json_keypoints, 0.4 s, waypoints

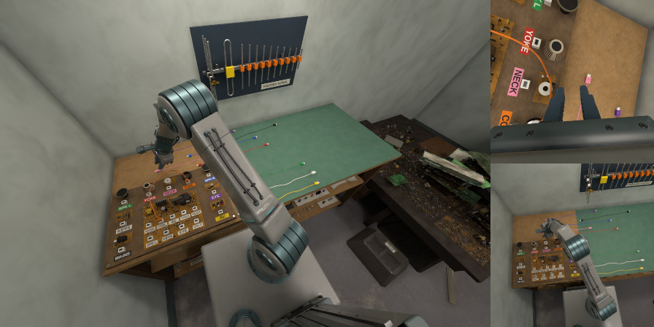R 600 328 127, 17 46 -87, 89 31 33, 23. Base. Camera -6 123 746, 58 -23 -78, -37 -93 0
{"arm": {"points": [579.2, 272.9, 232.0, 580.4, 321.3, 120.1, 618.6, 334.4, 134.5]}, "base": [0.0, 0.0, 0.000]}

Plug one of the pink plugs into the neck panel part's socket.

{"arm": {"points": [649.2, 231.5, 172.6, 633.4, 315.9, 86.1, 675.8, 319.0, 92.1]}}
